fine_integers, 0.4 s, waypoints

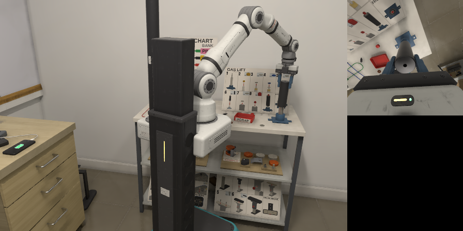R 660 -207 217, 0 1 -100, -2 -100 -1, 50. Base. Camera -992 -608 606, 76 55 -34, 58 -81 0
66026,-20743,21716,-31329,284,45,4981,0,0,0

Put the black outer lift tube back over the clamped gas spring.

65971,-20691,19723,-31320,285,31,3992,3,0,4
